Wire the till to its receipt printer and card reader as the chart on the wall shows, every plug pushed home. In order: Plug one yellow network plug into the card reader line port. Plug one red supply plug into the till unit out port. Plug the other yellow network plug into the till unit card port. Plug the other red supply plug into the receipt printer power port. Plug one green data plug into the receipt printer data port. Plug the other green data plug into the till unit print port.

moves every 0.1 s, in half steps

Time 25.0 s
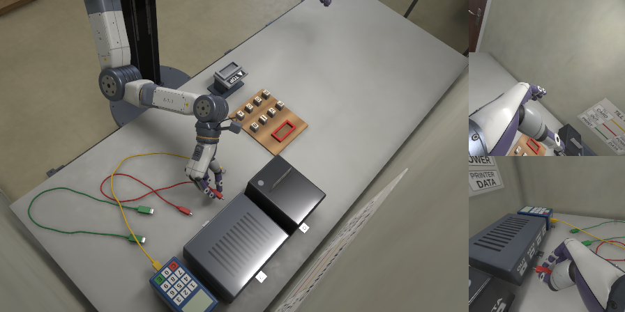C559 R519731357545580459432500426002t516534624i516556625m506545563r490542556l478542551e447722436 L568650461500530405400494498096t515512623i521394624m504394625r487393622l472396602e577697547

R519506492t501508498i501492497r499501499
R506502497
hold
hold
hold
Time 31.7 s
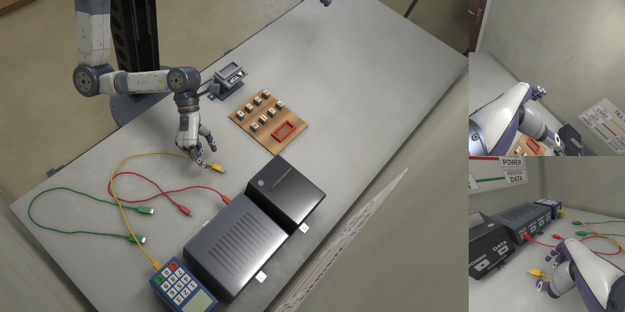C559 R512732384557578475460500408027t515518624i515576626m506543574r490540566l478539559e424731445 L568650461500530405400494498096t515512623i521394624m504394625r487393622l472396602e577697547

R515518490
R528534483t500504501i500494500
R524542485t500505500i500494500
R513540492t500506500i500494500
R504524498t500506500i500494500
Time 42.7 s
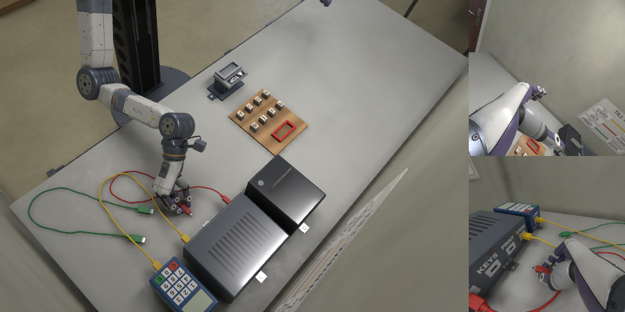C559 R497741348545580461434500425001t516533624i516556625m507543572r490540564l479539557e430725437 L568650461500530405400494498096t515512623i521394624m504394625r487393622l472396602e577697547

R500496500t500508497i501493497m500500497r500500497l501500497
R504476504m500500497r500500497
R511452509m500500497r500500497l500500498e509490487
R523430522t501508498m500500497r500500497l500500498e518486484
R534424532500502500500e531486486
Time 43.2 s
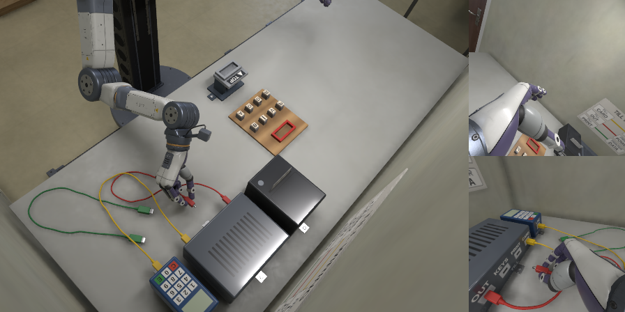C559 R499732351545580461434500425002t515533624i516557625m507543568r490540560l479539554e432724435 L568650461500530405400494498096t515512623i521394624m504394625r487393622l472396602e577697547

R554444548t501509498i501491497m500500497r500501497l500501498e546492497
R569472561t501511497i502489497m500500497
R578490566t501513496i502488496
R580494567t501508498i501492497m500501498r500501499l500501499
R578498568500502500500e561500521
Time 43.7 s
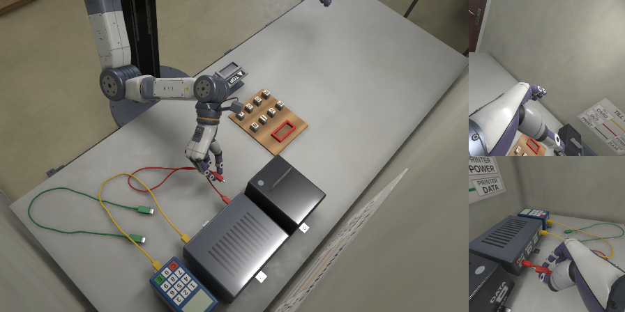C559 R517724366544580460433500426002t515533624i516556625m507544564r490541557l478541552e446724438 L568650461500530405400494498096t515512623i521394624m504394625r487393622l472396602e577697547

R578498568r500501499l500501499e561498521
R580500567t502508498r499501499e563496525
R577504562e561494527
R573520542e555492526
R567538519e545490521
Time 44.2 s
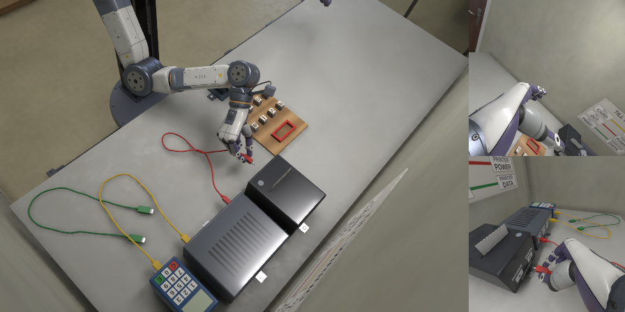C559 R539726382544580460432500427002t516533624i516557625m507545563r490542556l478542551e462722444 L568650461500530405400494498096t515512623i521394624m504394625r487393622l472396602e577697547

R548542501e532492513
R529534493t502510497i502490497r500501500e519494506
R511518495t502512496i502489496
Rt502508498i501492498
R500500500
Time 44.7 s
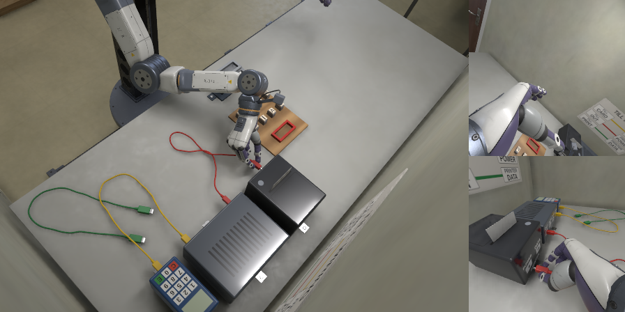C559 R545732382544580460432500426002t516534624i516557626m507545563r490543556l478542551e467721446 L568650461500530405400494498096t515512623i521394624m504394625r487393622l472396602e577697547

hold
hold
hold
R500498500500502500500
hold
R500500500
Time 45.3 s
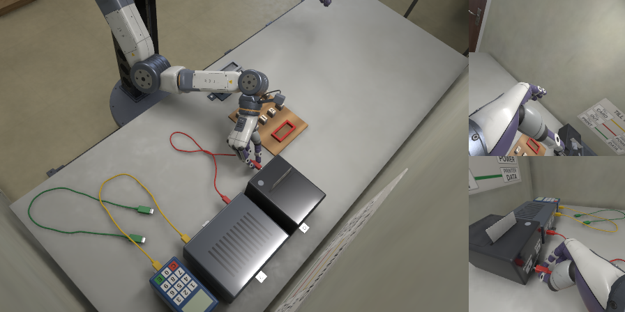C559 R545732381544580459432500427002t516533624i516557626m507545563r490543556l478542551e467721446 L568650461500530405400494498096t515512623i521394624m504394625r487393622l472396602e577697547

R504502498499504506500
R509500495497506512500
R511498495497506510500
R508500495
R504500496
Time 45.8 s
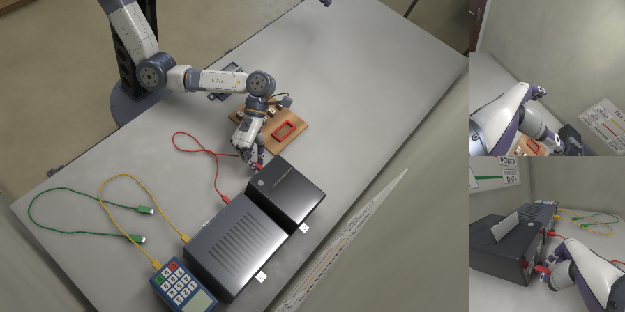C559 R547732380537582457429495430002t516534624i516557626m507545563r490543556l478542551e471718446 L568650461500530405400494498096t515512623i521394624m504394625r487393622l472396602e577697547

R504500496
R504500496
R504500496
R504500498t502508498i502490496
Rt503510497i502488495
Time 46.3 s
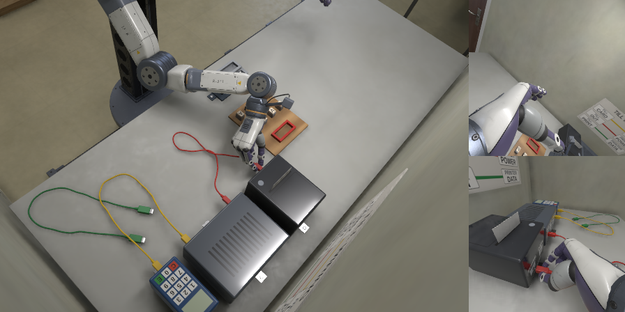C559 R547732379537582457429495430002t515534624i516557626m507545563r490543556l478542551e472717446 L568650461500530405400494498096t515512623i521394624m504394625r487393622l472396602e577697547

Rt503512497i502487495
Rt503514496i502486495
Rt504519493i504481492
R504500498t505528488i506472486
R506502497502500498500t505529487i504469483
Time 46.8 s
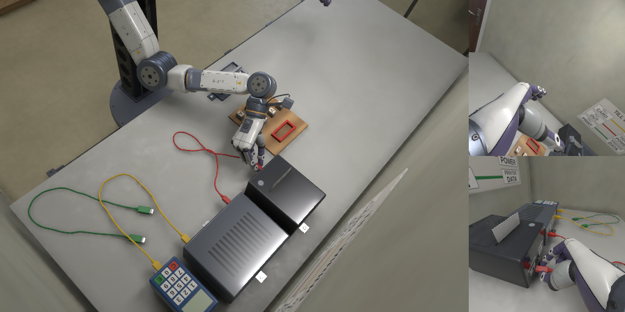C559 R547732379537582456429495430000t515536624i523556626m507545563r490543556l478542551e472717445 L568650461500530405400494498096t515512623i521394624m504394625r487393622l472396602e577697547

R508502499t506528487i500468482
Rt508529487
R506502499502500500500t509529487i506469484
R506502499502502498500
R508502497502502498500
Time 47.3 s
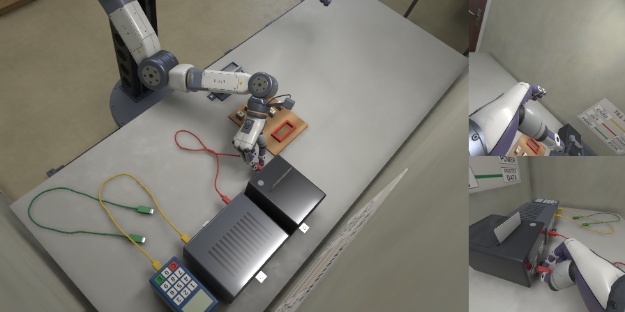C559 R548732379538582458428497430000t514535624i516556625m507545563r490543556l478542551e473716446 L568650461500530405400494498096t515512623i521394624m504394625r487393622l472396602e577697547

R508504497504502498500
R509504495504502496500
R511504493504502496500
R513504492504502496500
R515504492504502496500
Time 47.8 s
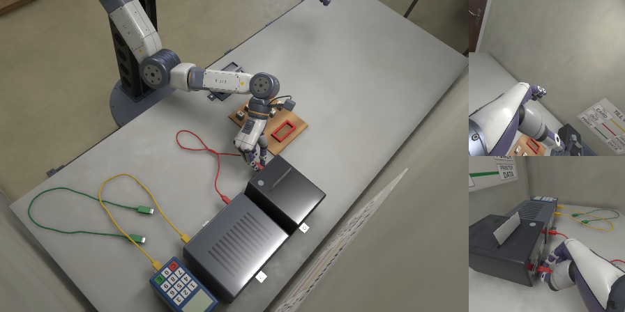C559 R549732379539582459426501432000t514535624i516557626m507545563r490543556l478542551e475715446 L568650461500530405400494498096t515512623i521394624m504394625r487393622l472396602e577697547

R517504490
R519504488
R521506488t506529487m500501499
R523506485
hold
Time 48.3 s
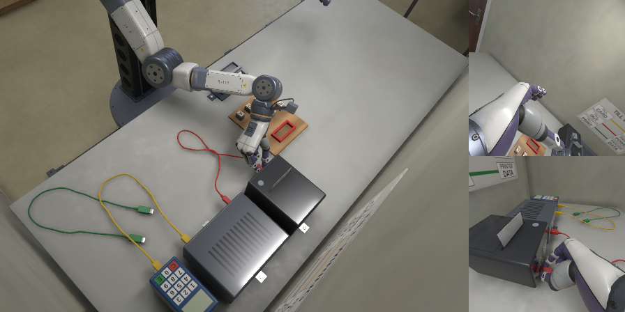C559 R550732377539582459426502433000t512536623i516557626m507545563r490543556l478542551e477713446 L568650461500530405400494498096t515512623i521394624m504394625r487393622l472396602e577697547

R512504497502498498500
hold
hold
R504502500t505521491i505475488
R496500502t502507498i502491497
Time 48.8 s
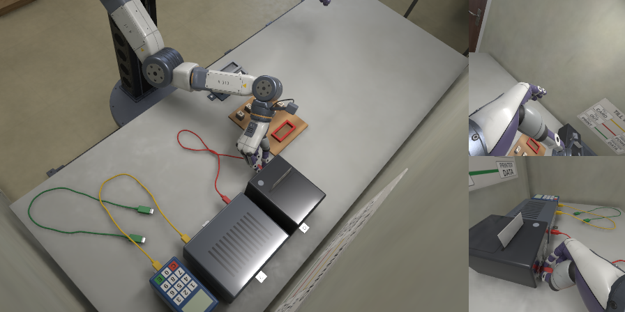C559 R550732377540583460426503433000t512537623i516558626m507546562r490543556l478542551e476714445 L568650461500530405400494498096t515512623i521394624m504394625r487393622l472396602e577697547

R496500502t500499500i500501500
Rt499497500i499503500
Rt499496500i499505500
R496496502t501483500i499517499m500499505r500498503l501498502
R489478509t502484501i499517499m500498507r500497504l501498505
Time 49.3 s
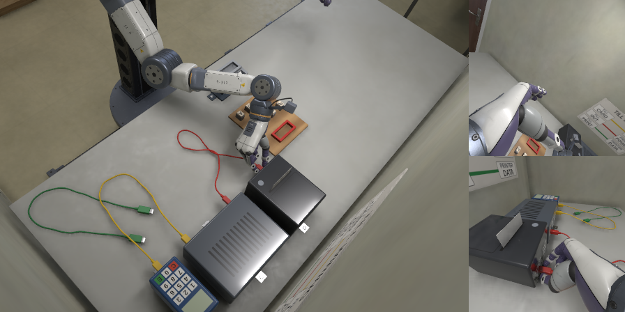C559 R550732378540582460426503432010t512530624i515565626m507545563r490542557l478541551e476714446 L568650461500530405400494498096t515512623i521394624m504394625r487393622l472396602e577697547

R477458513t503488500i500511499m500497506r500498506l500499504
R448454504498492500500m499499507l500499503e456518481
R422464487498484500500t501499500l500500502e424530470
R404482471500478500500i500499500r500500502e404536469
R401496459500476500500m500501502r500500502l501500502e394532472
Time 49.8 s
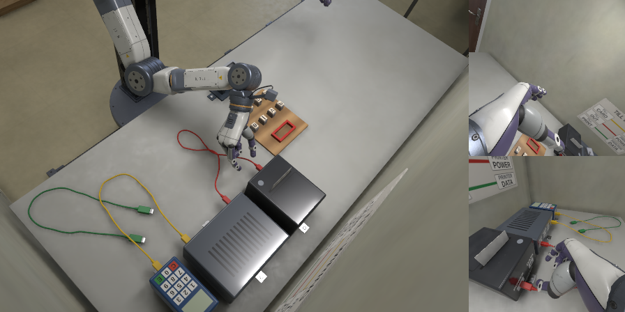C559 R534722377544582464434503425027t515518624i515576625m506543573r490540563l478539557e461720441 L568650461500530405400494498096t515512623i521394624m504394625r487393622l472396602e577697547

R398502455498476500500r500500502e388524474
R398500455498476498500r500500502l500500502e385518479
R398500455498476498500r500500502l500500502e385510483
R398500455498474498500
R401500457500474500500
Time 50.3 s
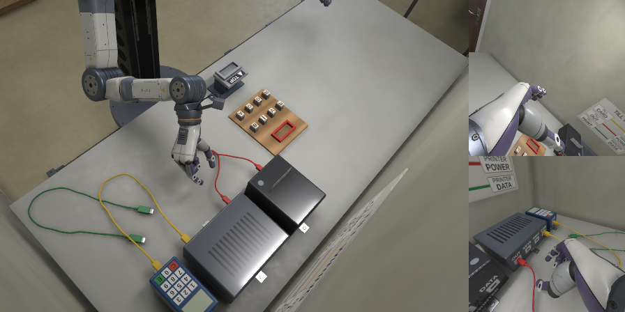C559 R510723366551581472450502413027t515518624i515576625m506544574r490540566l478539559e431724436 L568650461500530405400494498096t515512623i521394624m504394625r487393622l472396602e577697547

R399500457500476500500
R399500457498476498500
R398500455498476498500e390474502
R401500457498476498500
R398502455498476500500
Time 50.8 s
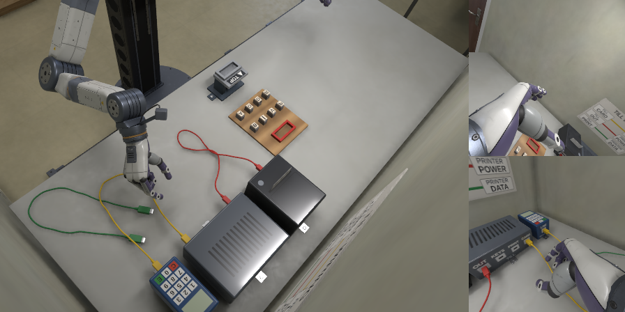C559 R481723354557580485474501404027t515518624i515576625m506544574r490540566l478539560e403719436 L568650461500530405400494498096t515512623i521394624m504394625r487393622l472396602e577697547

R409520462498480500500
R424534468498486498500
R447544480
R468540487500498500500
R487526495
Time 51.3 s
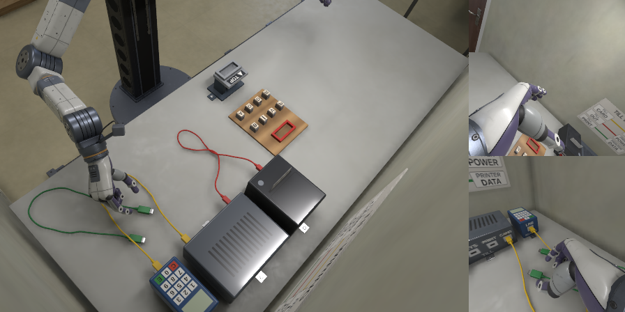C559 R464731347559580491485500401027t515518624i515576625m506544574r490540566l478539560e390716440 L568650461500530405400494498096t515512623i521394624m504394625r487393622l472396602e577697547

hold
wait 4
R502500500
hold
hold
hold
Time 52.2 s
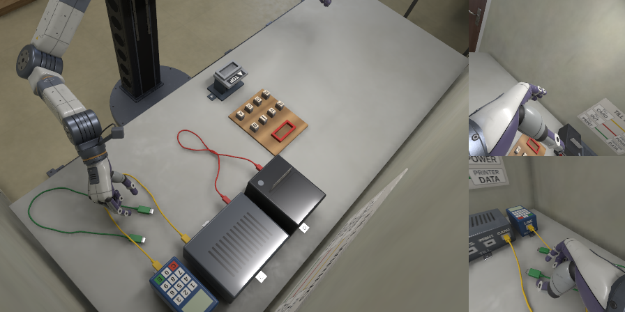C559 R463732347559580491485500401027t515518624i515576625m506544574r490540566l478539560e390716440 L568650461500530405400494498096t515512623i521394624m504394625r487393622l472396602e577697547

R520518498t500505500i500496500
R536536496
R532544494i500496500
R516538496500498500500t500504500i500496500
R506524499i500496500
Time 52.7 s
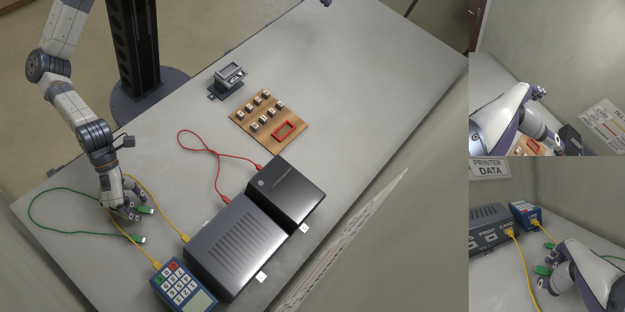C559 R469739346559580491485500401020t515522624i515572625m506544574r490540566l478539560e395719440 L568650461500530405400494498096t515512623i521394624m504394625r487393622l472396602e577697547

R500506500500500500500t500503500i500496500
Rt500504500i500496500
Ri500496500
Rt500504500i500496500
Rt499504500i500496500
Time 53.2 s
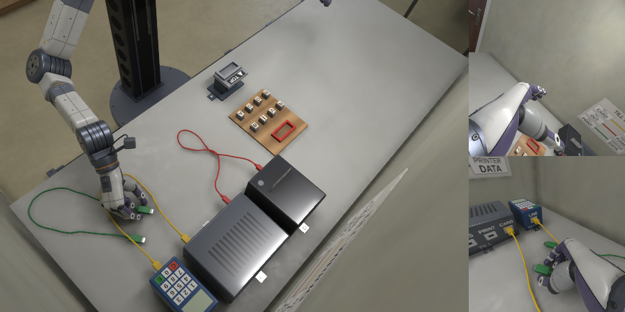C559 R469741346559580492486500401013t516527624i515566625m506544574r490540566l478539560e395720440 L568650461500530405400494498096t515512623i521394624m504394625r487393622l472396602e577697547

Rt499504500i500496500
Rt499504500i500496500
Rt499504500i500495500
Rt499505500i500495500
Rt499504499i500497499
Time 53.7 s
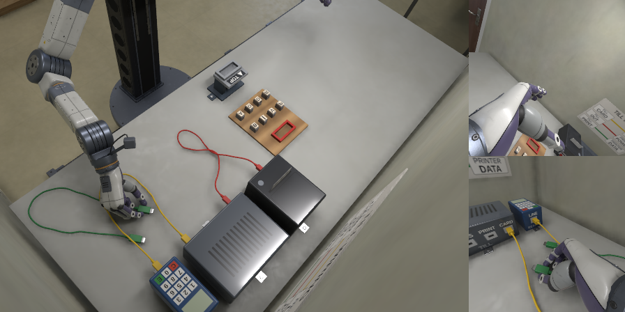C559 R469741346559580491485500401007t516530625i515561626m506544574r490540566l478539560e395720440 L568650461500530405400494498096t515512623i521394624m504394625r487393622l472396602e577697547

Rt500511496i501490496m500500498r500500498l500500498
R502498500t500514495i502488495m500500497r500500497l501500497
R505478506t500508498i501493498
R511452511m500500497r500500497l501501497
R524430519500504500500t501507498m500500497r500500497
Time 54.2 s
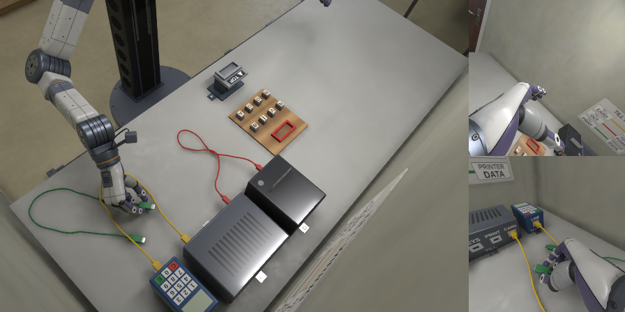C559 R471734348559580491485500401005t515532624i515560625m506544571r490540562l479540556e395719440 L568650461500530405400494498096t515512623i521394624m504394625r487393622l472396602e577697547

R539424526500508500500m500500497l500500498
R562444535500514502500t501509497i501492497m500500497r500500497l500500498e540504481
R583472541500522502500t501510497i502490496m500500497l500500498e565518487
R593490544500528500500t501512497i502488496m500500497r500501497l500501498e586528494
R595494544500530500500t501514496i502487496m500500497l500501498
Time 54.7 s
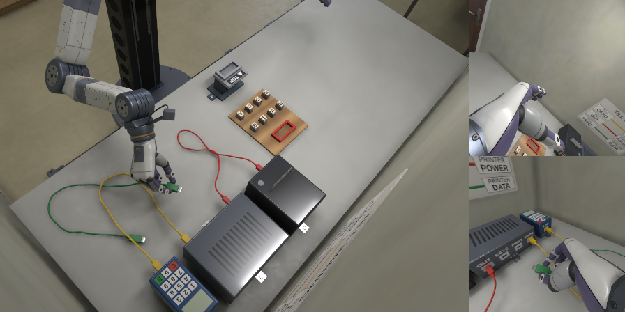C559 R490724357556580480467500406005t515532624i516560625m506544566r490541558l478540553e409722436 L568650461500530405400494498096t515512623i521394624m504394625r487393622l472396602e577697547

R597496543500530500500t502516495i502485495m500500497r500501498l500501498
R597498543500528500500t502514496i502487496m500500497r500501498
R597500543500528500500t501508498i501492498m500501498l500501499
R598500545500530500500t501507498i501493498r500501499e614500511
R598500545500530500500r500502499e612492514
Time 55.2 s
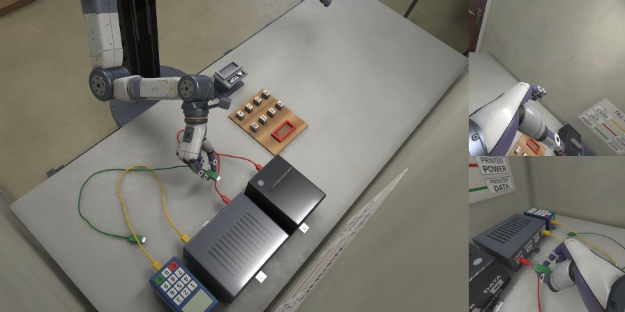C559 R516723368549580466442500418006t515532624i515561625m506545563r490542556l478542551e438726438 L568650461500530405400494498096t515512623i521394624m504394625r487393622l472396602e577697547

R597502541500528500500
R585520525500520500500t501507498
R571538506500512500500
R550544494
R531532490t502509498i502491497e515488494
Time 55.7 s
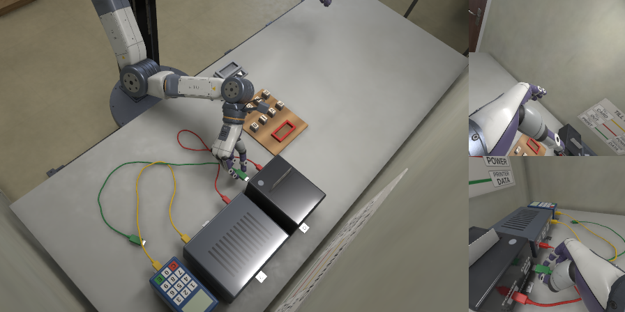C559 R534731372544580460432500427006t515532624i516560625m506545563r490543556l478542551e460723443 L568650461500530405400494498096t515512623i521394624m504394625r487393622l472396602e577697547

R513518494500500500500t502511497i502489496e501490490
Rt502513496i502487495
Rt501507498i501493498
hold
hold
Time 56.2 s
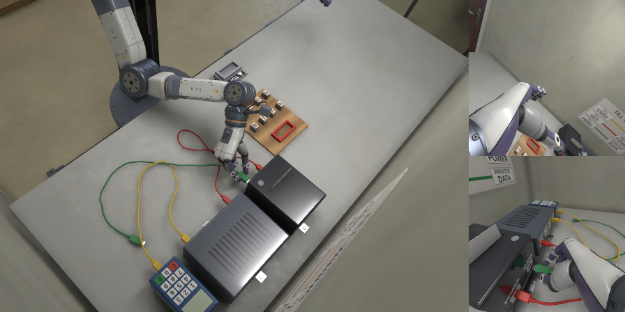C559 R535732371544580459432500427006t516532624i516560625m506545563r490543556l478542551e460721441 L568650461500530405400494498096t515512623i521394624m504394625r487393622l472396602e577697547

hold
hold
R498500498
hold
hold
hold
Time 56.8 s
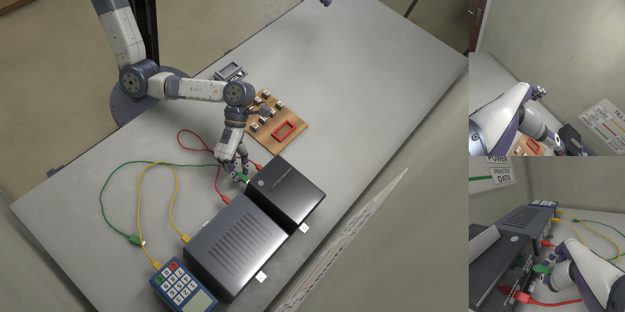C559 R535732371544580460432500427006t516532624i516560625m506545563r490543556l478542551e460721441 L568650461500530405400494498096t515512623i521394624m504394625r487393622l472396602e577697547

R506500497501506506500
R509500495501510510500
R512500497501508508500
R510500497500504504500
R506500495
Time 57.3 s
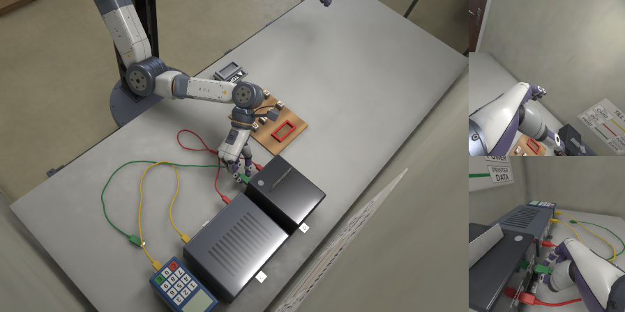C559 R537732370537583458428497431006t516532624i516560625m506545563r490543556l478542551e465718441 L568650461500530405400494498096t515512623i521394624m504394625r487393622l472396602e577697547

R504498496
R504500496
hold
R504502498t503508498i501492497
Rt503510497i501490496
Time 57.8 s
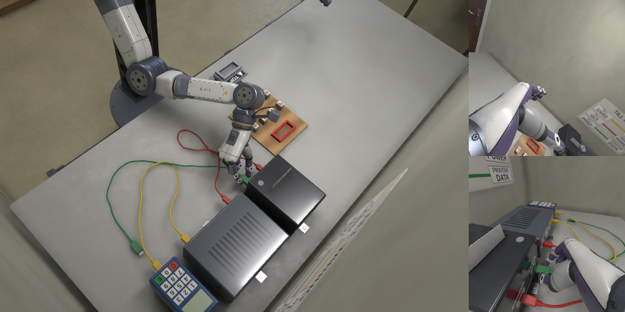C559 R537732369537583458428497431006t515532624i516560625m506545563r490543556l478542551e466718441 L568650461500530405400494498096t515512623i521394624m504394625r487393622l472396602e577697547

Rt503512497i501488496
Rt504514496i502487496
Rt504519494i503482494
R504500498t505528488i505473487r499500501
R504500498502502498500t506529487i506471486r499500500
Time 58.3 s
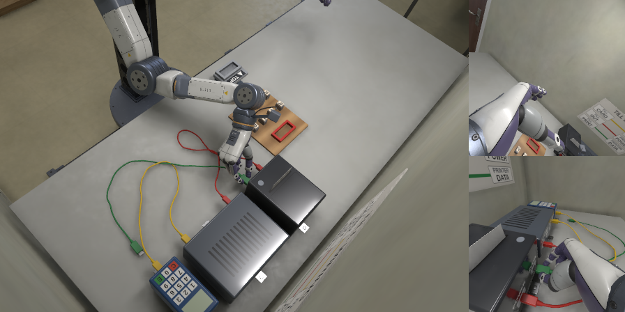C559 R538732369537583458428497431004t515533624i516560625m506545563r490543556l478542551e466717441 L568650461500530405400494498096t515512623i521394624m504394625r487393622l472396602e577697547

R506502497t506530487i506470485
R506502497502500498500
R506502497502500498500
R506502497
R508502497502502498500
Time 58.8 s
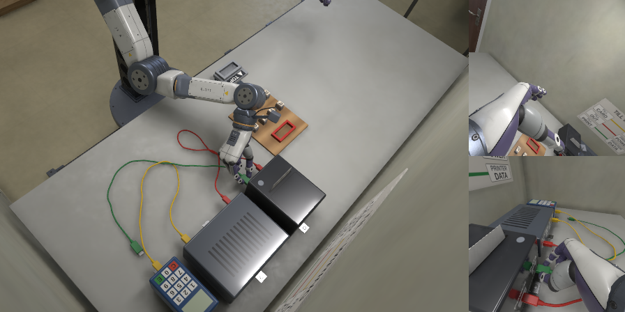C559 R538732369538583459427499432004t515534624i516560625m506545563r489543556l478542551e467717441 L568650461500530405400494498096t515512623i521394624m504394625r487393622l472396602e577697547

R511502495504502498500
R513502494504502496500
R513502494504502496500
R515502494504502496500
R517504492504500496500
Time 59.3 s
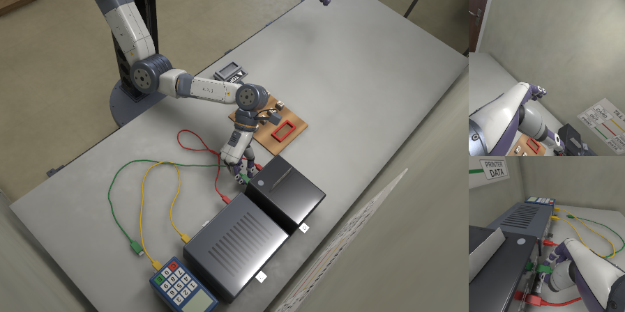C559 R539732369539583460425503434004t514534624i516560625m506545563r489543556l478542551e469716441 L568650461500530405400494498096t515512623i521394624m504394625r487393622l472396602e577697547

R519504490
R519504490502500498500
R517504492
R519502492
Rt510528488
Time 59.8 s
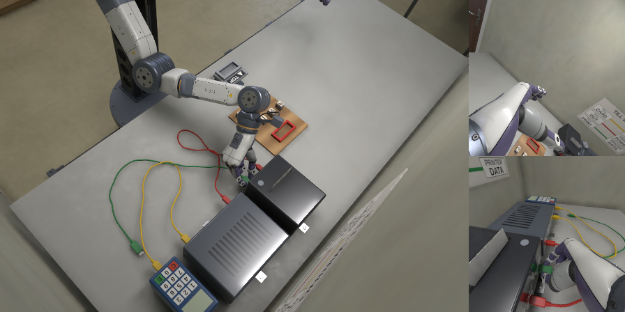C559 R540732367539584461425505435003t511535623i515561625m506545563r489543556l478542551e471714441 L567650461500530405400495498096t515512623i521394624m504394625r487393622l472396602e577697547

R517504494t507528487
hold
hold
R506502499t508525490i506471487
R496502502t504511497i502486496
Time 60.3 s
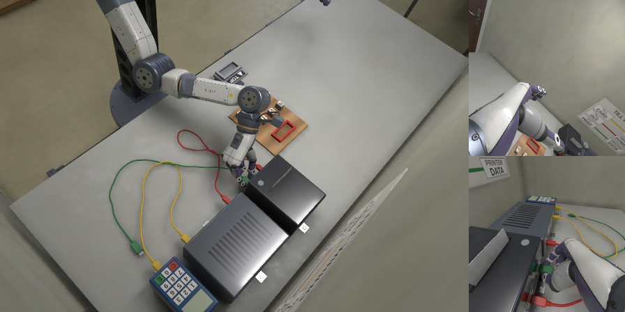C559 R540732367539583461425505434002t510536622i515562625m506545563r489543556l478542551e470714441 L568650461500530405400494498096t515512623i521394624m504394625r487393622l472396602e577697547

R496502502t500499500i500501500
Rt499498500i500503500
Rt499496500i500504500
R498496502t502486500i500512499m500500502r500499502l500499501
R491478509t504484501i500513500m500498507r500498506l501498505
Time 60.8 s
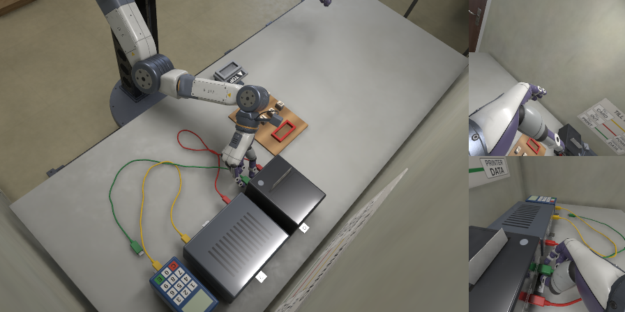C559 R540731368540583461425505434017t511526623i515571625m506545564r490542557l478541552e469715441 L568650461500530405400494498096t515512623i521394624m504394625r487393622l472396602e577697547

R477460513t504488501i500508500m500500506r500499504l500499503
R452456501t503495501m500500506r501497504l501499505
R430464482498500500500m500500505r501498504l501499504e447512476
R417478459
R416494447498498498500t501500500m500499503r500500502l500499502
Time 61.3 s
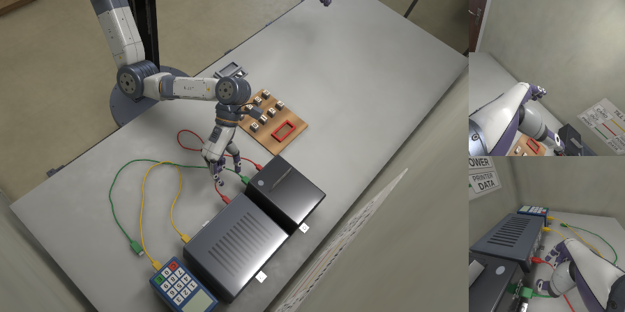C559 R526723365540583461425505434027t514518624i515576625m506544573r491539564l479539558e459718437 L568650461500530405400494498096t515512623i521394624m504394625r487393622l472396602e577697547

R415500443496498498500r500500502l500500501
R411502444l500500501
R411500444496500500500r500501501e429504480
R411500444496500500500e427500480
R413500443496500500500
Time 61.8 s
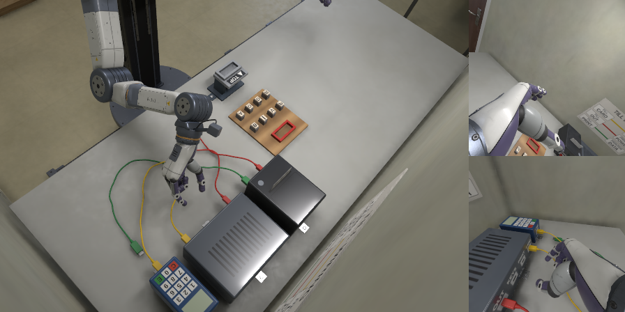C559 R500723349541581458426503433026t515518624i515576625m506543574r491540566l479539559e441720432 L568650461500530405400494498096t515512623i521394624m504394625r487393622l472396602e577697547

R413500445496498500500
R413500443
R413500443496500498500
R411502444e438488489
R414504447498500498500
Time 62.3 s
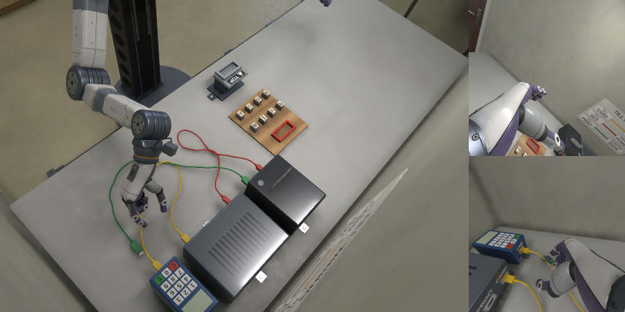C559 R477723334542580456427501432026t515518624i515576625m506543574r491540566l479539559e425718429 L568650461500530405400494498096t515512623i521394624m504394625r487393622l472396602e577697547

R422520450498500500500
R435538461498500500500
R457544473
R474538485498500500500
R487522495
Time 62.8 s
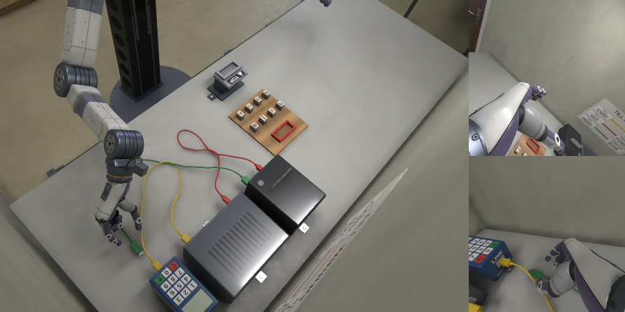C559 R464732326542579455427500432026t515518624i515576625m506543574r491540566l479539559e416718430 L568650461500530405400494498096t515512623i521394624m504394625r487393622l472396602e577697547

R496508500
R500500500
hold
R500502500t500505500i500495500
R500516502
R498532502500502500500i500495500
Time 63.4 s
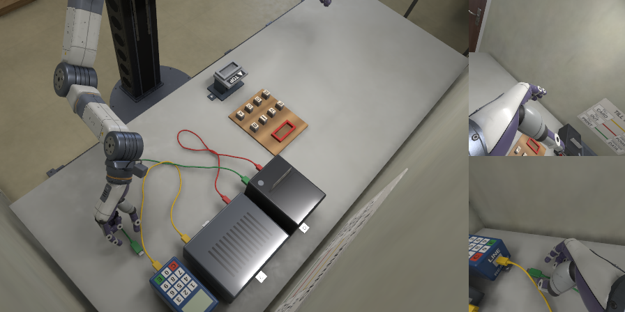C559 R464734326542579455427500432020t515522624i515572625m506543574r491540566l479539559e416719431 L568650461500530405400494498096t515512623i521394624m504394625r487393622l472396602e577697547

R500540500t500501500i500499500
R504538498t501508498i501491498m500500499r499500499l500500499
R509524491t500502500i500498500m499500500r500500501l501500500e508498497
R516510484t501508498i501491498m500500499r500500499l500500499
R518502482t499497501i499503501m500500501r500500501l500500501
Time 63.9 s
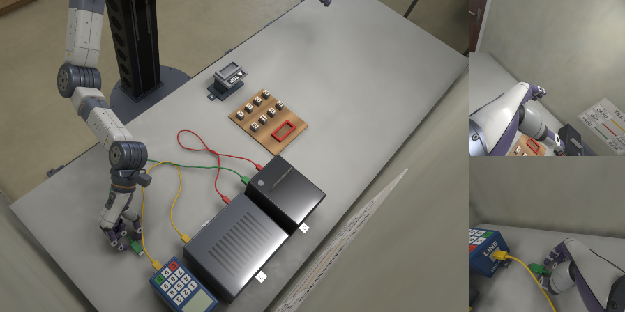C559 R466741324542579455426500432011t516528623i516565624m506543573r490540565l479539559e418719431 L568650461500530405400494498096t515512623i521394624m504394625r487393622l472396602e577697547

R516500484t499498501
R511500491
hold
Rt500499500
Rt500498500
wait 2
R500502500
R500504500
hold
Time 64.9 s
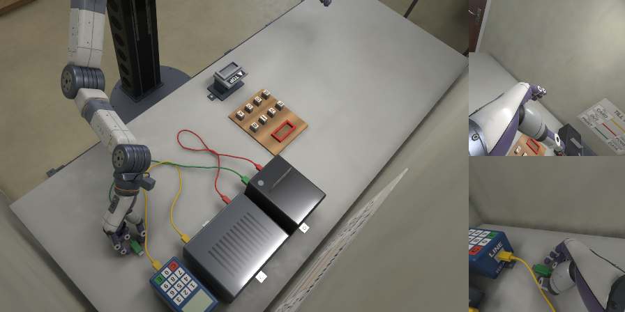C559 R468741322542579455426500432016t516525624i515569626m506543574r490540566l478539560e421718430 L568650461500530405400494498096t515512623i521394624m504394625r487393622l472396602e577697547

hold
R502504498t499504500i500495500
hold
Rt499505500i500494500
Rt499505500i500494500
Ri500494500
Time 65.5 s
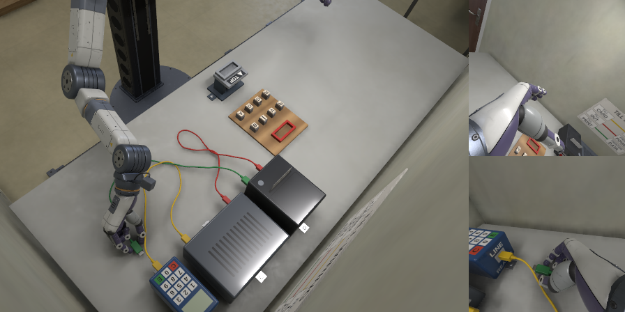C559 R468741322542579455426500432009t516529625i515563626m506543574r490540566l478539560e422718430 L568650461500530405400494498096t515512623i521394624m504394625r487393622l472396602e577697547

Rt499505500i500493500
Rt499505500i501493500
Rt500505499i501493498
Rt501514496i503485495m500500497r500500498l501500498
Rt501521493i504478491r500500497l501500497
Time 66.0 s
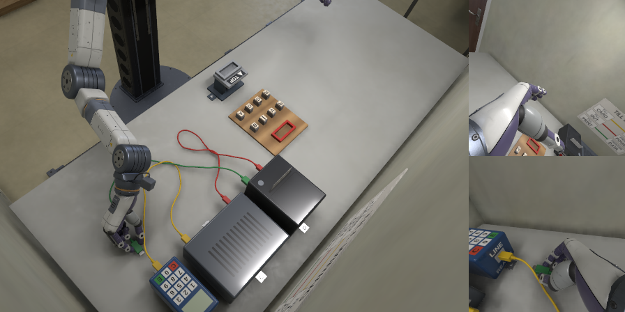C559 R468741322542579455426500432005t516531625i516559626m506544573r490540565l479539559e422718430 L568650461500530405400494498096t515512623i521394624m504394625r487393622l472396602e577697547

R498502502t501523492i504477491m500500497
R486494516m500500497r500500497l501500497
R475482529t501522493m500500497r500500497
R487448528t501516495i503483494m500500497l501500498
R509422523t501514496i502485495m500500497r500500497l500500498e491486489
